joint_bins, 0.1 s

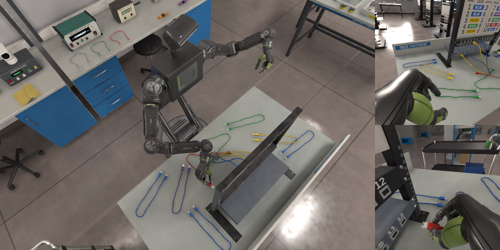R joints 58 42 -73 96 15 -98 154, 585 -313 115, 63 -2 -77, -3 -100 1, 1, tips 15 36 124, 18 59 126, 7 45 63, -10 43 56, -22 42 51. L joints -3 54 47 104 102 -102 11, 332 417 287, -11 -63 -77, -99 16 0, 14, tips 15 -27 124, 15 -67 126, 6 -43 74, -10 -41 66, -22 -40 59. Torso joints 450. Base. Camera 767 -560 1322, -39 31 -87, 69 72 -6

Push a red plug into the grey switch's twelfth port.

129 122 129 116 127 134 125 1 128 128 128 128 128 128 128 128 128 128 128 128 128 128 128 128 128 128 128 128 128 128 37 128 128 128 128 128 128 128 128 128 128 128 128 128 128 128 128 128 128 128
